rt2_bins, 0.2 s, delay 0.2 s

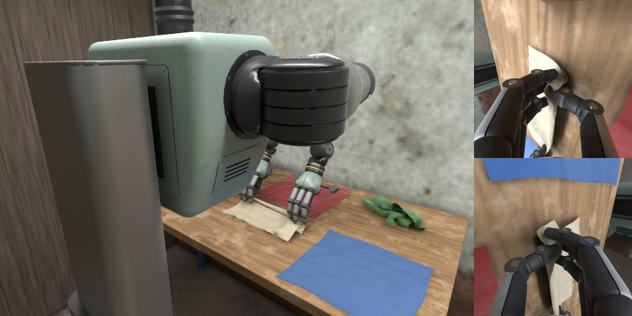R 460 -26 37, -58 -1 -82, -82 -1 58, 0, tips 0 -1 141, 23 -2 142, 0 14 148, -23 3 145. L 463 183 38, -57 -1 -82, 82 1 -57, 0, tips 0 2 140, 23 -2 143, 0 -14 147, -23 -5 145. Base. Camera -287 -435 520, 71 63 -32, 66 -75 -2

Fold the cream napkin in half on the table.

0 128 128 128 128 129 128 255 128 128 128 128 128 128 128 128 128 128 128 128 129 128 128 128 128 128 255 128 128 128 128 128 128 128 128 128 128 128 128 128 128 128
